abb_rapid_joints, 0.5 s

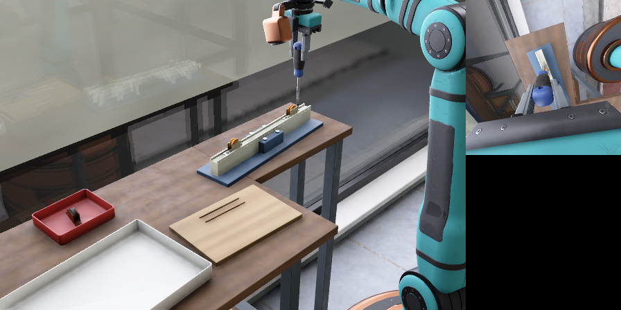R joints 10 2 92 0 86 -104, 674 -108 234, 0 0 -100, -100 -8 0, 31. Camera -470 968 817, 70 -51 -50, -60 -80 -1
MoveAbsJ [10.0,2.3,91.6,0.0,85.7,-104.3], vmax, fine, tool0;
g_MoveTo 31.1;

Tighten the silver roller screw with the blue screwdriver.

MoveAbsJ [10.0,2.7,91.9,0.1,85.2,-64.1], vmax, fine, tool0;
g_MoveTo 21.6;
